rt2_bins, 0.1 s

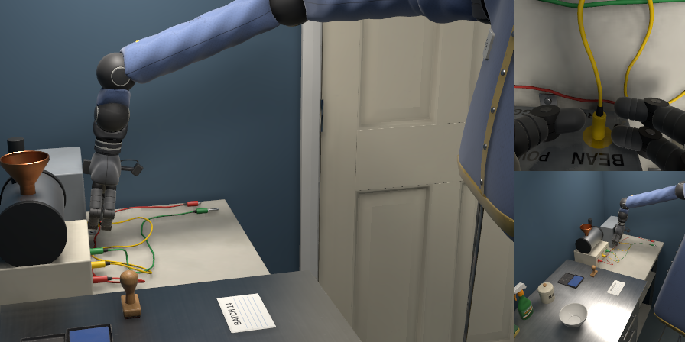R 893 -532 48, 18 5 -98, -25 97 0, 26, tips 0 -25 159, 15 23 160, -15 23 160. Base. Camera 486 1128 710, 2 -95 -31, -100 -2 -1

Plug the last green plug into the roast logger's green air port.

0 127 128 129 128 128 128 212 128 128 128 128 128 128 128 128 128 128 128 128
